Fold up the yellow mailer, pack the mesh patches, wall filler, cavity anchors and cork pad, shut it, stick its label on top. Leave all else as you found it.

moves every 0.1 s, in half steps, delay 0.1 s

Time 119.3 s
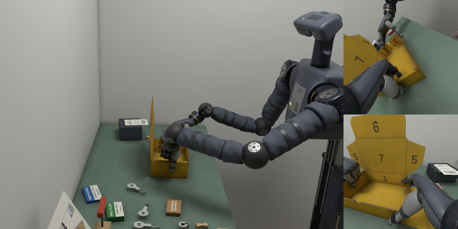C520 R516687670480575437402481509096t515485622i521605624m505608624r486611620l472607600e624682713 L511691617494600500503501400006t515472624i518447623m507455562r490457557l478458552e578642550

R501502498m488502499 Lt501492499i498499501m500501510r500503507l501503506
Rr512492502 Lt501488497i499505499m500500506r500501503l501501503
Lt501488497i501509497m500499498r500500497l501499498
Rt501501500r512491502 L499506497t502480494i503515493
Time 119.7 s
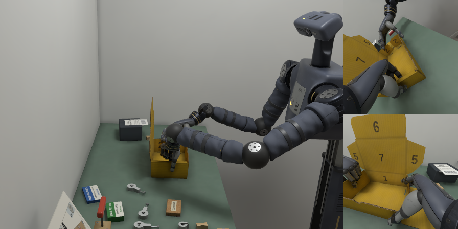C520 R516687670480575437402481508096t515484621i521605624m505609624r486612619l472607600e624682713 L511690616494600501503501400006t515471625i516444624m507456569r490460563l479461557e578642550

Rr512490502 L499502490t503469487i505523487r500500497l500500498
Rt501501500m488501498r513490502 L499500486t504465484i505524486m500500498r500499497l500500498
Rm487502498 Lt504464483m500500498l500499498
Rt499500500r512490502 Lr500499498l500499498
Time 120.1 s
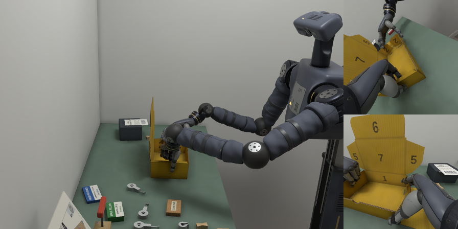C520 R516687670480575436402481508096t516485621i521605624m505608624r486611620l472607600e624682713 L511691615494600500503500400001t515469624i517451622m506454567r490459559l479460554e578642549

Li505523487r500499498l500499498
Rr513490501 Lt504466484i505524486m500501499l500499498
Rm486504498 Lm500501499r500499498
Rr513489501
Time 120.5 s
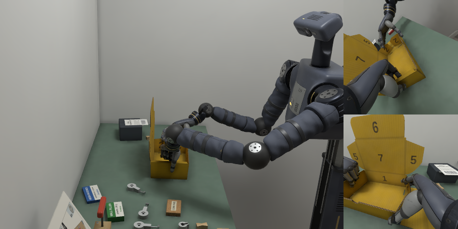C520 R516687670480575437402481508096t515485622i521605624m505607624r487611620l472607600e624682713 L511691614494600500503500400000t514467624i517450623m506454565r490458557l478459552e578642549

Rm486505498r513489502
Lm500501498r499499500
Rm485506497
hold
Rr514488502 L499504502t503471488i504520489
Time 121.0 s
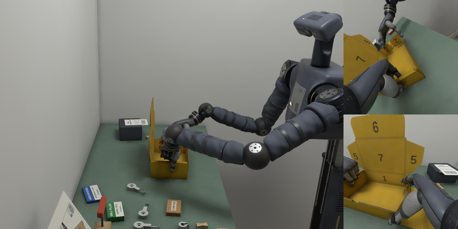C520 R516687670480575437402481508096t515485622i521606624m505608624r487611620l472607600e624682713 L511691614494600501504501400000t514467624i517450623m506455563r490457556l478458551e578642549

L499510502t503474490i504518491
Rm484506497r514487502 L499516502t502476491i503516492
L500524500t502478492i503514493
L500530500t502479492i503513493
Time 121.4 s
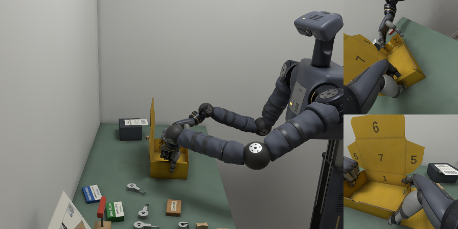C520 R516687670480575437402481508096t515485622i521606624m505608624r486611620l472607600e624682713 L511691615493600501504501400000t514467624i517450622m506455562r489457556l478458551e578642549

Rr514486502 L500536500t503479493i502512495
L500540500t503479493i502511495m500500501
Rm483506497r515485502 Lt503479493i502510496
L501538498t503479493
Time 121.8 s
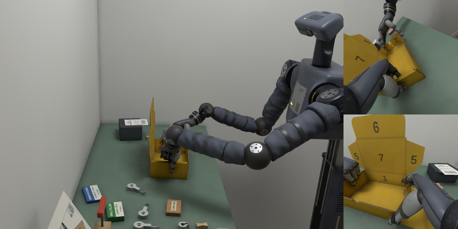C520 R516687670480575437402481508096t515485622i521606624m505608624r486611620l472607600e624682713 L511692615492600501504501400001t514468624i517450622m506454561r489457556l478458551e578643550

Rr515485503 Lt503480493
Rr515484503
hold
hold
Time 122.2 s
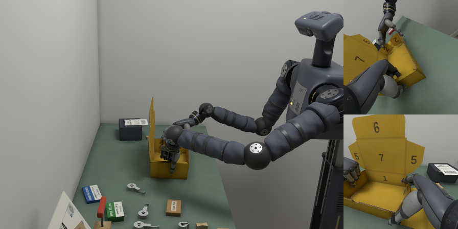C520 R516687670480575437402481508096t515485621i521606624m505609624r486611620l472607600e624682713 L511692615492600501504501400002t514469624i518450622m506454560r489457556l478458551e578643550

Rr515483502 L501540498
Rr515482502 L501544498t503480494i501509496
Rm482505497 L501548498
L501552498t502481494i501507497
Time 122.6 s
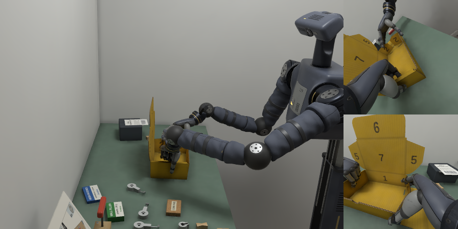C520 R516687670480575437402481508096t515485621i521606624m505609624r486611620l472607600e624682713 L511692615492600501504501400002t514469624i518451622m506454560r489457556l478458551e578643550

Rt501500500m482506496r516482503 L501550498
Lt502480494
Ri500502499r516481503 Li501505498
Rr516481502
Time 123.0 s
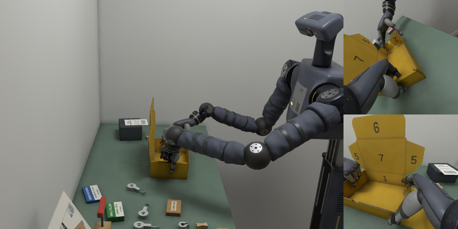C520 R517687670480575437402481508096t515485621i521606624m505608624r486611620l472607600e624682713 L511693615492600501504501400003t514471624i518452621m506455559r489457556l478458551e578643550

hold
Lt502480494
Rr517481502
R493504496510500499500t499500500m481507495r517480502
R493504493522500499500m481508495
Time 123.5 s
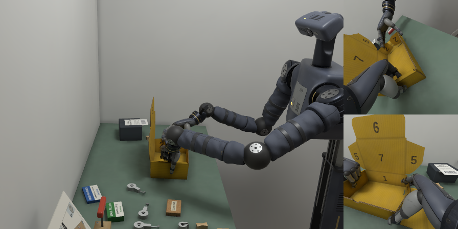C520 R517687670480575437402481508096t516485621i521605624m505608624r486610620l472607600e624682713 L511693615492600500504501400003t514471624i518452622m506455559r489457556l478458551e578643550

R494504491527500498500
R494504491527500498500
R494502491527500498500
R494504491527500498500m483509495
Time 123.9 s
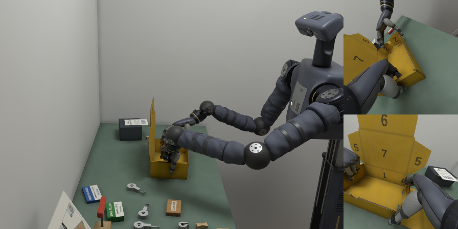C520 R517688669480585452402480505096t515485621i521605624m502608624r486610620l472607600e621681712 L511693615492600500504501400003t514471624i518452622m506455559r489457556l478458551e578643550

R494504491529500499500t501500500m484509496
R493504493527500498500m485509496
R493504496515500498500
hold
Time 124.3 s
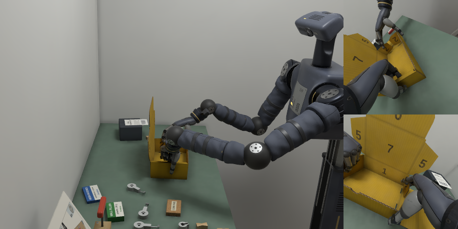C520 R517688668481594471402480501096t515485621i521605624m501609624r487609620l472607600e617680711 L511693615492600500504501400003t514471624i518452622m506455558r489457556l478458551e578643550

Rm487508496
hold
Rt500496498i500510495m487512493r517486500l500503498
Rt500494497i500508495m488514492r517488499l500504498
Ri500507496m488515492r517489499
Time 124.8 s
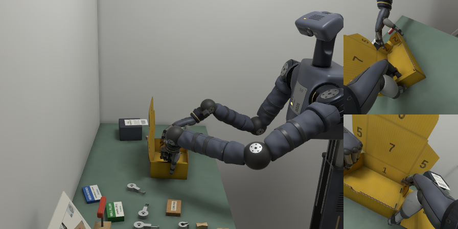C520 R517688668481595473402481500096t515484621i521606624m501609624r487609620l472607600e616680711 L511693615492600500504501400003t514471624i518452622m506455558r489457556l478458551e578643550

Rt500498499m489514493r517489499l500502499
Rt500501500r517488500
hold
Rm488511494r516488501
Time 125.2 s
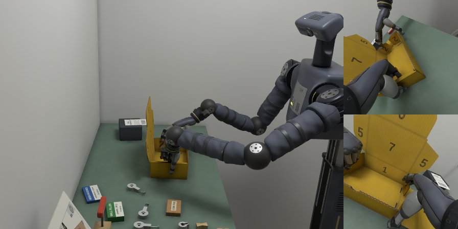C520 R517688668481595473402481500096t515480619i521613620m503614621r489613618l471611598e616680711 L511693615492600500504501400003t514471624i518452622m506455558r489457556l478458551e578643550

hold
Rm488511495
Rm488510495
Rr515488502
Rm499508498r506493503
Rm500510496r499498502
hold
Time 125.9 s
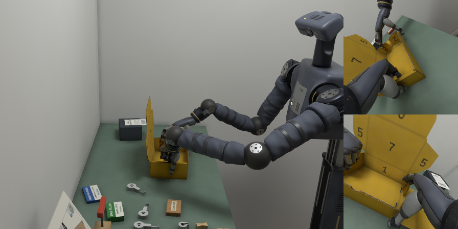C520 R517688668481595473402481501096t515481619i521613620m504615621r489613618l471611597e616680711 L511693615492600500504501400002t514471624i518452622m506455558r489457556l478458551e578643550

Rm497510496
Rm496509496r500499500
Rm495509495
Rm494509495r500499501
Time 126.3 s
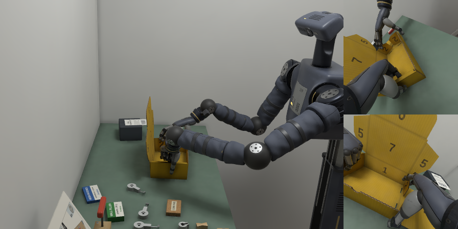C520 R517688668481594473402481500096t515481619i521613620m505625617r487612619l471611597e616680711 L511693615492600500504501400003t514471624i518452622m506455558r489457556l478458551e578643550

Rm494509495r500498501
hold
Rm496507496r500498501
Rm498504498
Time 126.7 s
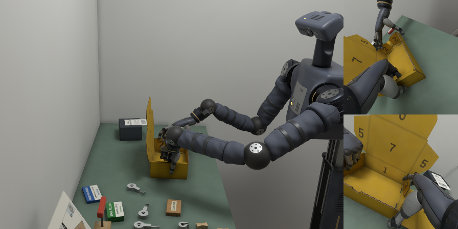C520 R517688668481594473402481500096t515481619i521613620m502633613r485612619l471611597e616680711 L511693615492600500504501400003t514471624i518452622m506455558r489457556l478458551e578643551

Rm500501501r500499501
Rm504497504
hold
Rm502497504
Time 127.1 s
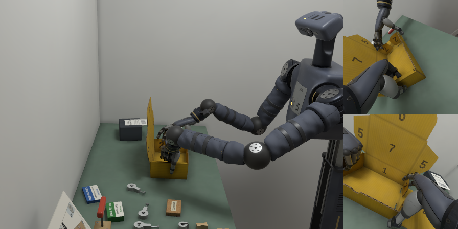C520 R517688668481594473402481500096t515481619i521613620m502635613r486610620l471611597e616680711 L511693615492600500503500400003t514471624i518452622m506455558r489457556l478458551e578643551

R494506499
R495506497m500500501
Rm501501500
Rm500502500
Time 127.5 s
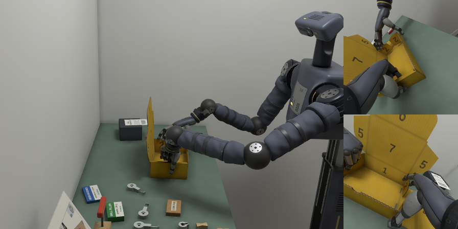C520 R517688668481594473402481501096t515481619i521613620m504633617r486610620l471611597e616680711 L511693616492600500503500400003t514471624i518452622m506455558r489457556l478458551e578643551

hold
hold
R493488500 L503538495t503476492i501508496
R494470499 L503532495t503475492i501509496
R496460500 L502524497
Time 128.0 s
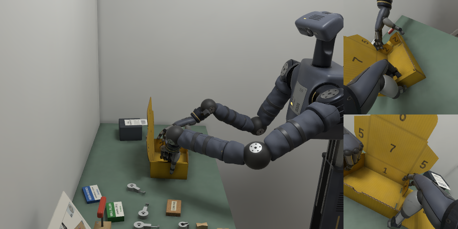C520 R517687668481594473402481500096t515481619i521613620m504635616r486610620l471611597e616680710 L511693615492600500504500400003t514471624i518452622m506455559r489457556l478458551e578643550

R497460501 L502516497i502510495
R497460501 L502510497
R497468501 L501504494e502496492
R500480500 L506504478501498498500e509496477
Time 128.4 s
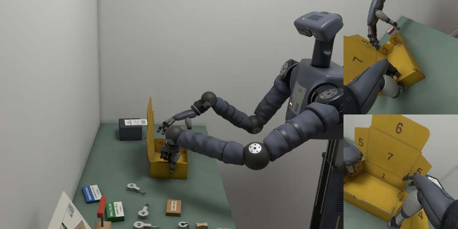C520 R517678668482594473402481500096t515481619i521613620m504635616r486610620l471611597e612678711 L511692615493600500503500400002t514469624i518451622m506454560r489457556l478458551e578643550

R500494500 L512504458
L514504450501496498500t503479492i502514493
L512504453
L506504471501498498500
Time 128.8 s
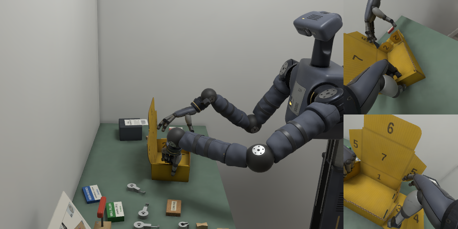C520 R517675668482594473402481500096t515481619i521613620m504635617r486610620l471611597e611677711 L513692608493600500505500400001t514468624i519449623m506454560r489457556l478458551e581643544

L503504488
Rm501500500
Lt503478492
Rm500500499
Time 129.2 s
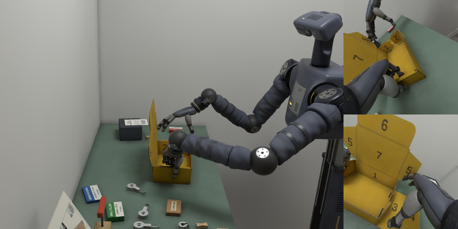C520 R517675668482594473402481500096t515481619i521613620m504635617r486610620l471611597e611677711 L513692605493600500506501400001t515468624i523450623m507454560r489457556l478458551e582643541

Rm500501499
R501500498m499501499
R504498500m499502499 Lt504478492i497514492
R504496500
Rm500501500
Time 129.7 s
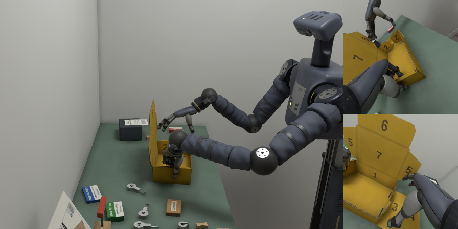C520 R517675668482594473402481500096t515481619i521613620m504635616r486610620l471611597e611677711 L513692605493600500506501400002t515468624i519450623m506454560r489457556l478458551e583643541

Rm500499501 Lt505478492i502512494
hold
hold
Rm500499501
Rt500501501i499498501m500482507r500493501l500499500
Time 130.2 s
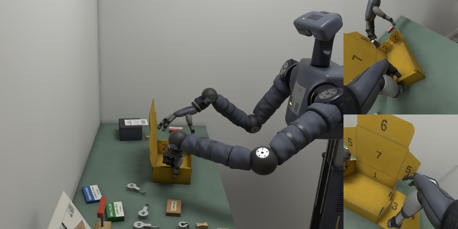C520 R517675668482594473402481500096t515481619i521613620m504635617r486610620l471611597e611677711 L514692605494600500506501400002t514468624i517450622m506454560r489457556l478458551e582643541

Rt500503503i497496503m500444505r501467500l502481509
Rt500506503i495494503m501419478r503437477l505448505
Rt500507503i496494502m502433456r504440451l507432478
Rt500504502i498496502m499465456r505466452l507449456
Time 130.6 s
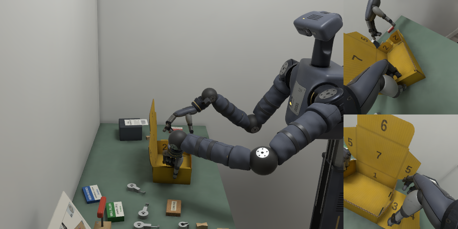C520 R517675668482594473402481500086t515485622i519607623m507564611r486557610l472575607e611677711 L514692605494600500505500400002t514468624i517450622m506454560r489457556l478458551e582643541

Rt500502501m500490478r502494471l505479458
Ri498500500m501496492r500500489l502498482
Rm501499495r500500495l500501494
Ri499500500
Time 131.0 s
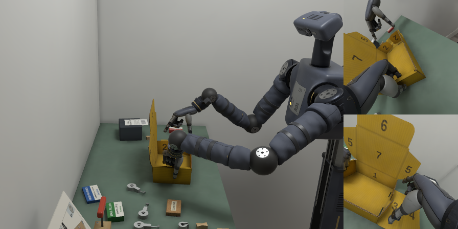C520 R517675668482594473402481500072t515488623i516606624m506543578r490540568l479538562e611677711 L514692605494600500505500400002t514468624i517450622m506454560r489457556l478458551e582643541

Rr500500498l500500498
hold
R500500500501498498500t500506501i500496501 L498502499t504483495i501510496m500501502
R496502507503484499500t500514502i500488502 L498492499t501494499i500503499m500500501
R490504513504470498500t500515501 L498478499t500501500i500499500
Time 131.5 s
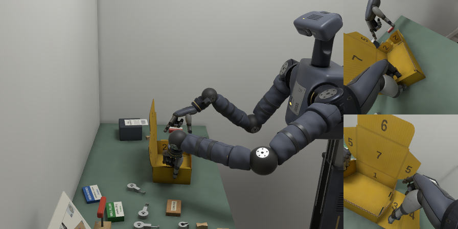C520 R517675668482595473402482500070t515489623i515605624m506543574r490540566l479539560e611677711 L514692605494600500505500400002t514468624i517450622m506454560r489457556l478458551e582643541

R487504518505464496500i500486495 L499458502t500501500i500498500
R490502517505462496500i500488491 L500446504t500502499i500497500
R491502515504462498500i501487483 L500446512t500503499i500496500
R491504515504462498500t500499497i500496492 L500452523500502500500t501509500i499484502m500499503r500502503l501502502
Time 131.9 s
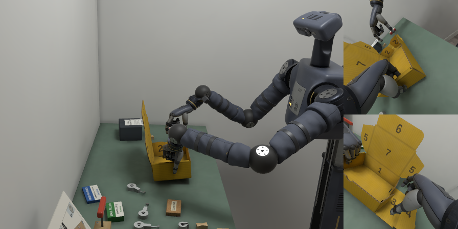C520 R515676671491596473404484475044t516505626i515586621m506543574r490540566l479539560e606672718 L513685605494600500506501400006t514471625i517447623m506454561r489457556l478458551e582640540

R490506517507462497500t500504494i500497493 L499468544499506497500i499484502m500501505r501503504l500501503
R490506520505462499500t500510486i500499497 L496488561499506497500t500505501i498487502m500502506r500502506l501502506
R492508521506462501500t501512490i500497499l500500499 L496506568499506497500t500501500i499494501m500502508
R494510522508464502500t500512500i501490497m500500498r500500498l500501498 L497516562499506497500m500500506r500500503l500500503
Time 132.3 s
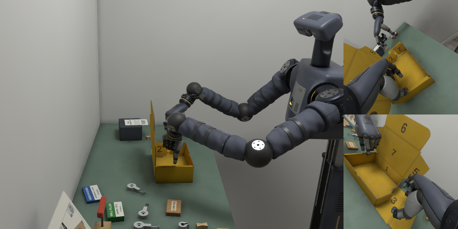C520 R514677674500597476415487449036t516510619i515579609m506543574r490540566l479539560e601666723 L513678613495600500503500400022t515479625i516431625m506455566r490460560l478460554e578637545

R496512521507464504500t499497501i500500499m500501500r499500500l500501500 L500534542499506497500i500498500m500501505r500500502l500500502e489504538
R500516523507464507500t500499494i500503500m500500501r500500501 L501550522m500501503r500500502l500500502
R502518527510464511500t500497491i499506500r500500501 L500562507m500500502r500500502
R506522529511466513500i500502500 L499562502m500500501r500500502
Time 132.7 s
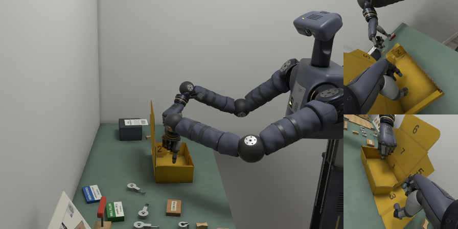C520 R513679680503598481433488427030t516515614i516577608m506544574r490540566l478540560e598662726 L513685623497600500499500400022t515479624i515428625m506456573r490460564l478461558e575639554

R507526530508468517500 L500556500
R510528534509468520500 L501548498
R511530535508468521500 L503536499
R512532533508470521500 L500524500502500501500
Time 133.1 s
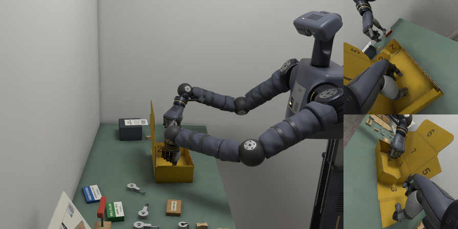C520 R514685687495599489454487412031t516515608i516579608m506543575r490540566l478540560e599661729 L513697623497600500499500400022t515479624i515427625m506456574r490460566l478461559e577644557

R511540535509470520500 L500520500
R509550531508472517500 L501526498
R502554520504482512500 L501534498501500498500
R498552508 L500540496503500499500
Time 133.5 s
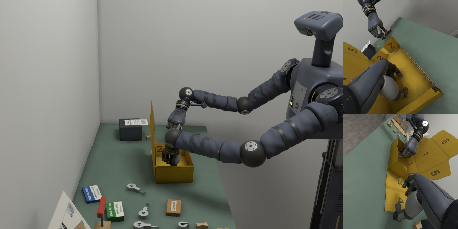C520 R517693694482598492477488404031t516515608i516579608m506543575r490540566l478540560e603662732 L513699623496600501499501400023t515480624i515428625m506456574r490460566l478461559e577645558

R495534501502498501500 L500542496
R494516499 Lt500494500i500504500m500500499r500500499
Lt501490499i501509499m500500497r500500497l501500498
Lt501485498i501512498
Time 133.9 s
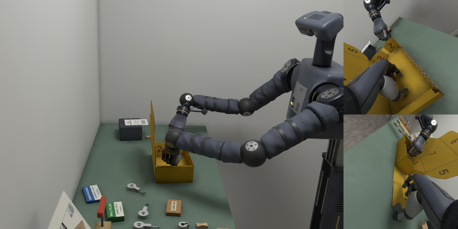C520 R517700695479598492480488403031t516515608i516579608m506543575r490540566l478540560e604663732 L513699624495600501499501400023t515481624i515429625m506456574r490460566l478461559e577645558

Lt501486498m500500497r500500497l501499497
Lt500488499i500505499m500500497r500500497
R492504502 Lt500493500i500497501m500500497l500500498
R488506504 Lt499502502i499488502m500500502r500499503l500500502
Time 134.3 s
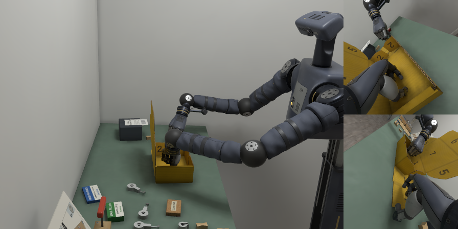C520 R517700694480598493480489403031t516515608i516579608m506543575r490540566l478540560e604663732 L512699623495600500500500400014t516477623i516440623m507456570r490460562l479460556e577645558

Li499486502m500499504
Lt499502502i498486502l500500503
R492504498 Li498488501m500500502r500500502
Lt498500501i498490501m500500502l500501501
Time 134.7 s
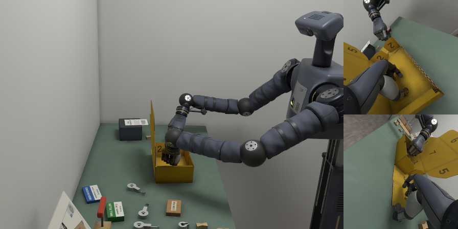C520 R516700695480598493480488403031t516515608i516579608m506543575r490540566l478540560e604663731 L513699624495600500499500400022t516480624i516431625m507456572r490459565l479460558e577645558

R491502499 Lt498499501r500501501
R490486496501494498500 Lm500500501
R491464488502486497500 Li500497500
R490448466505480499500 Lt498498500i500499500
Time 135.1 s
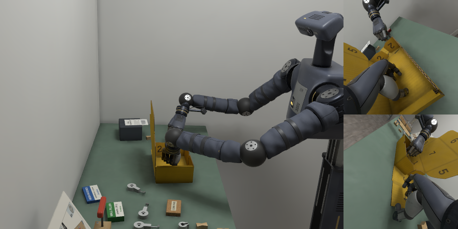C520 R516698695480598492482489402031t516515608i516579608m506543575r490540566l478540560e603662731 L513699624495600500499500400027t515481625i514423626m507456574r490460566l478461559e577645558

R489442442507478504500 Lt498497500i500501500
R491452419506480509500 Li501502500
R492468406507486511500 Lt498496500i501503500
R494486403506492513500 Li501504500
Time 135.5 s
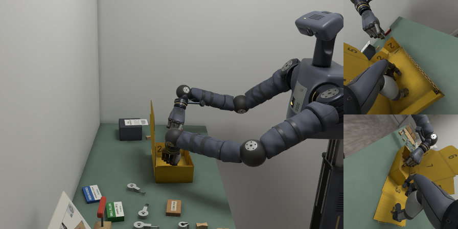C520 R515686684478597494497493400031t516515608i516579608m506543575r490540566l478540560e596659728 L513699624495600500499500400027t515481625i514422626m507456574r490460566l478461559e577645558

R493498409504494512500 Lt498495500i501505500
R492526432503494507500 Li501506500
R490550459 Li501507500
R488548467 Lt498494500i501507500
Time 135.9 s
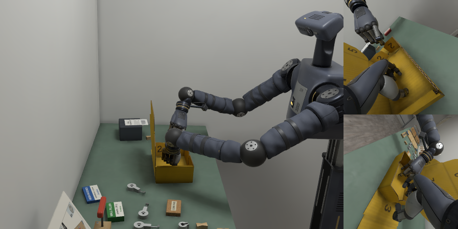C520 R515685665470595496503497400031t516515608i516579608m506543575r490540566l478540560e593661721 L513699624495600500500500400026t515481625i515424626m507456574r490460566l478461559e577645558

R486526458 Lt498494499
R490510447 Lt498493499i501507499
R497506444 Lt498492499i501507499
R507506450 Lt498491499
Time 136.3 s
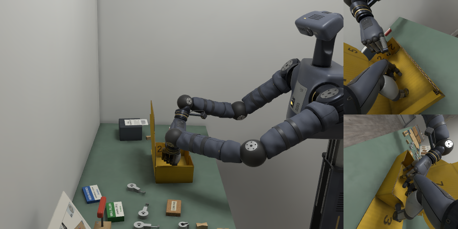C520 R514691656470595496503497400031t516515608i516579608m506543575r490540566l478540560e592663715 L513699624495600501499501400027t515482625i515425626m507456574r490460566l478461559e577645558

R512506461 Li501506499
R500506493 Lt498491499
R480504530t500501499
R472490560 Lt498491500
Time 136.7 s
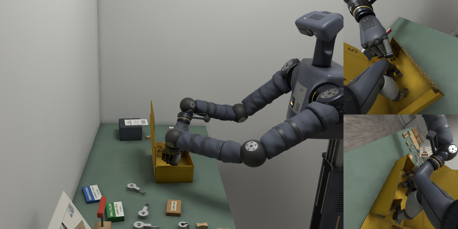C520 R517691649470595496503497400031t516515608i516579608m506543575r490540566l478540560e592664712 L513699624495600501500501400023t515480624i515429625m507456574r490460566l478461559e577645558

R479474576
R483462578497502498500 Lt498491500
R480458579496504495500 Li500501500
R472476588495504490500t500499501 Li500499500
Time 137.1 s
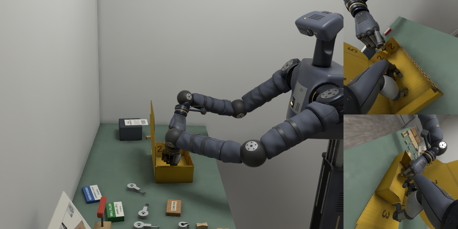C520 R514687661470595496503497400030t516516607i516579608m506543575r490540566l478540560e592661719 L513699623495600500500500400020t515479624i516432625m507456574r490460566l478461559e577645558

R465504600494506487500 Li500498500
R463524606492508486500 Li499497501
R464530605492508486500 Li499497501
R470550583495506490500 Li499496501
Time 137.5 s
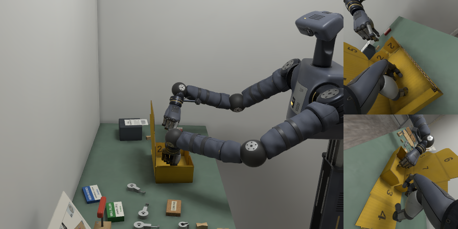C520 R509683683477597492498491400031t516515608i516579608m506543575r490540566l478540560e591655726 L513699623495600500500500400020t515478624i516431625m507456574r490460566l478461559e577645558

R478572555497502493500 Li499495501
R486580527499502495500 Li499494501
R490566508 Lt498493499i499494501
R493542500 Li499493500
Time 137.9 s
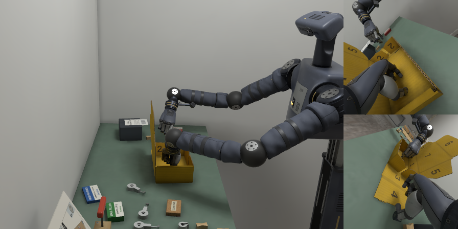C520 R506695696482598489494487401031t516515608i516579608m506543575r490540566l478540560e589653725 L513699623495600500500500400020t515478625i516431625m507456574r490460566l478461559e577645558

R493520500
Li499492501
Lt498494500i499494501
Lt498495500
hold
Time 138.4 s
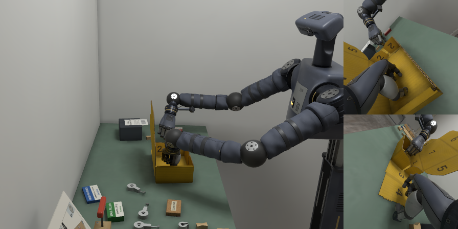C520 R506700696482598489494488401031t516515608i516579608m506543575r490540566l478540560e589654724 L513699623495600500500500400021t515478624i515428625m507456574r490460566l478461559e577645558

R492508502
R492510502 Li499494501
Lt498495500
hold
hold
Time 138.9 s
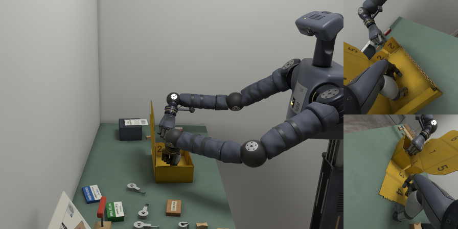C520 R506700696482598489494488401031t516515608i516579608m506543575r490540566l478540560e589654724 L513699623495600501499501400021t515478624i515428625m507456574r490460566l478461559e577645558

R492506502 L500546500t498496500
R492508502 L500548500
R492516498 L500550500
R493526493
R492526490
R492518490 Li500494501
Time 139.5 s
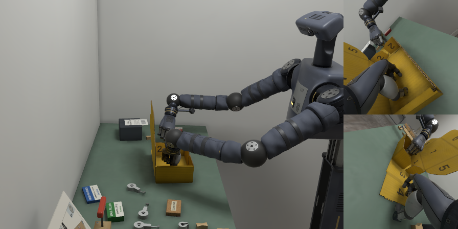C520 R506702696482598489494488401031t516515608i516579608m506543575r490540566l478540560e588654723 L513699623495600501500501400022t515478624i515428625m507456574r490460566l478461559e577645558

R492512490
R493510489 Lt498496500
R495506490t500501500 Li500493501
R495502490
